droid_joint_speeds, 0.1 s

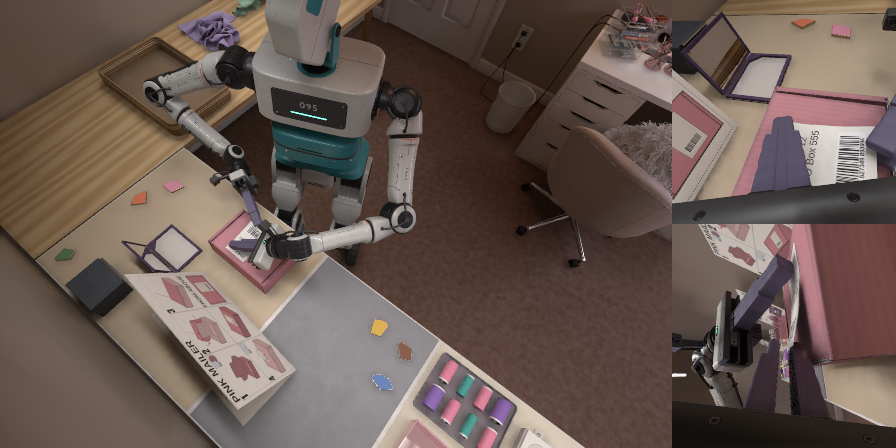R joints 2 65 -69 129 92 37 -138, 357 -107 98, 79 60 -11, -21 11 -97, 12. L joints 49 15 -62 84 -93 55 -49, 444 -151 92, -7 -83 -56, -100 8 0, 0. Torso joints 383. Base. Camera 852 210 1132, -47 -7 -88, -24 97 6

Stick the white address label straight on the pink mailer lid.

[-0.10, -0.03, -0.06, 0.08, -0.02, 0.09, -0.15, 0.90, 0.00, 0.00, 0.00, 0.01, 0.00, 0.00, 0.00, 1.00, 0.000, 0.000, 0.000, 0.00]
